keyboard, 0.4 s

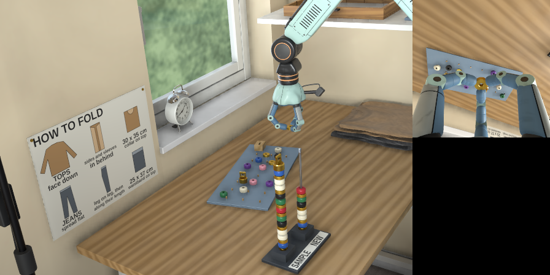R 188 646 1485, 0 100 1, -61 1 -80, 18, tips 0 -18 132, 15 9 132, -14 8 132. Base. Camera 817, -4 40 92, 99 10 0

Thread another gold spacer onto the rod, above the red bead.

> a4 r45 s80 q1 x14
